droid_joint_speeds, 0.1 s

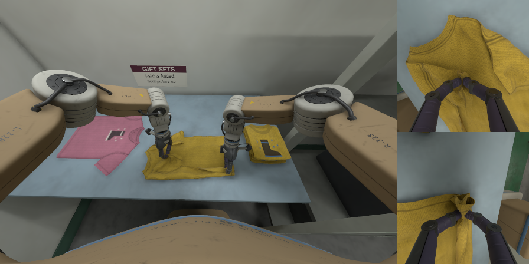R joints 82 3 -115 67 -71 18 -25, 336 -131 31, -32 0 -95, -95 2 32, 2, tips 0 -9 145, 0 9 146. L joints 88 3 -123 67 -63 15 -45, 407 156 38, -11 4 -99, 93 -35 -12, 0, tips 0 7 146, 0 -9 148. Torso joints 557. Base. Head 0 52. Camera 95 0 619, 61 0 -79, 0 -100 0

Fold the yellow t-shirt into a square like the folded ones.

[0.03, 0.24, 0.13, 0.65, 0.11, -0.60, 0.41, 0.72, 0.000, -0.031, 0.004, 0.000, 0.041, 0.000, 0.01, 0.20, 0.08, 0.33, 0.13, -0.30, 0.15, 0.73, 0.000, 0.040, 0.000, 0.000, -0.044, 0.000, 0.000, 0.000, 0.000, 0.00, 0.00, 0.00]
